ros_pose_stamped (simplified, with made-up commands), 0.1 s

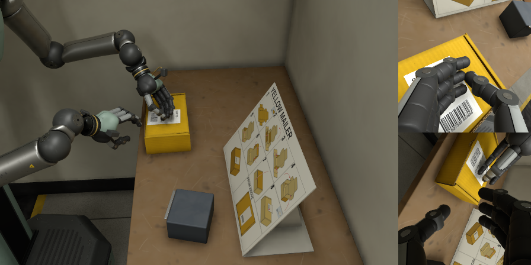R 473 19 156, 48 62 -62, 37 50 78, 40, tips 0 -30 145, 23 28 147, 0 28 146, -23 28 146. L 566 157 110, 52 -56 -65, -51 -81 29, 0, tips 0 9 145, 23 -2 146, 0 -6 147, -23 -2 146. Base. Camera 742 -887 942, -4 75 -66, 100 4 -2
right_pose: {position: {x: 0.4729, y: 0.0195, z: 0.1555}, orientation: {x: 0.285, y: 0.854, z: 0.411, w: 0.143}}
right_gripper: {position: 0.0400}
right_thumb: {thumb_x: 0.0000, thumb_y: -0.0297, thumb_z: 0.1447}
right_index: {index_x: 0.0230, index_y: 0.0278, index_z: 0.1465}
right_middle: {middle_x: 0.0000, middle_y: 0.0280, middle_z: 0.1465}
right_ring: {ring_x: -0.0230, ring_y: 0.0276, ring_z: 0.1462}
left_pose: {position: {x: 0.5656, y: 0.1570, z: 0.1100}, orientation: {x: 0.885, y: -0.197, z: 0.346, w: 0.240}}
left_gripper: {position: 0.0000}
left_thumb: {thumb_x: 0.0000, thumb_y: 0.0086, thumb_z: 0.1446}
left_index: {index_x: 0.0230, index_y: -0.0021, index_z: 0.1460}
left_middle: {middle_x: 0.0000, middle_y: -0.0058, middle_z: 0.1474}
left_ring: {ring_x: -0.0230, ring_y: -0.0019, ring_z: 0.1459}
base: {forward: 0.0000, left: 0.0000, turn_left: 0.000}

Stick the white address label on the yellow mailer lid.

right_pose: {position: {x: 0.4728, y: 0.0199, z: 0.1553}, orientation: {x: 0.285, y: 0.854, z: 0.410, w: 0.144}}
right_gripper: {position: 0.0401}
right_thumb: {thumb_x: 0.0000, thumb_y: -0.0299, thumb_z: 0.1446}
right_index: {index_x: 0.0230, index_y: 0.0279, index_z: 0.1465}
right_middle: {middle_x: 0.0000, middle_y: 0.0281, middle_z: 0.1464}
right_ring: {ring_x: -0.0230, ring_y: 0.0277, ring_z: 0.1461}
left_pose: {position: {x: 0.5655, y: 0.1562, z: 0.0992}, orientation: {x: 0.885, y: -0.196, z: 0.347, w: 0.240}}
left_thumb: {thumb_x: 0.0000, thumb_y: 0.0060, thumb_z: 0.1434}
left_index: {index_x: 0.0230, index_y: -0.0013, index_z: 0.1453}
left_middle: {middle_x: 0.0000, middle_y: -0.0018, middle_z: 0.1456}
left_ring: {ring_x: -0.0230, ring_y: -0.0016, ring_z: 0.1452}
base: {forward: 0.0001, left: 0.0001, turn_left: 0.000}
